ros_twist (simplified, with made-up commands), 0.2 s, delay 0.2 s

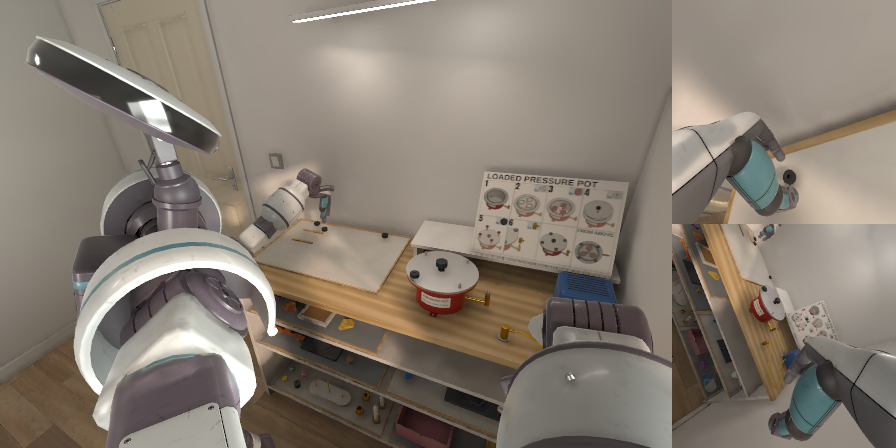R 545 -452 1138, 37 -27 -89, 58 81 -1, 34, tips 21 21 153, 21 96 155, 9 54 93. L 674 711 938, -1 -1 -100, -66 -75 2, 30, tips 21 -24 153, 22 -93 155, 8 -55 93. Base. Camera 76 -598 1640, 39 79 -46, 87 -49 -10

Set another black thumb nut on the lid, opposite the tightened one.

right_twist: {linear: {x: 0.000, y: 0.000, z: 0.000}, angular: {x: 0.00, y: 0.00, z: 0.00}}
right_gripper: {position: 0.034}
right_thumb: {thumb_x: 0.000, thumb_y: 0.000, thumb_z: 0.000}
right_index: {index_x: 0.000, index_y: 0.000, index_z: 0.000}
right_middle: {middle_x: 0.000, middle_y: 0.000, middle_z: 0.000}
left_twist: {linear: {x: -0.004, y: 0.185, z: -0.023}, angular: {x: -0.01, y: 0.00, z: 0.63}}
left_gripper: {position: 0.030}
left_thumb: {thumb_x: 0.000, thumb_y: 0.000, thumb_z: 0.000}
left_index: {index_x: 0.000, index_y: 0.000, index_z: 0.000}
left_middle: {middle_x: 0.000, middle_y: 0.000, middle_z: 0.000}
cmd_vel: {linear: {x: 0.000, y: 0.000}, angular: {z: 0.00}}
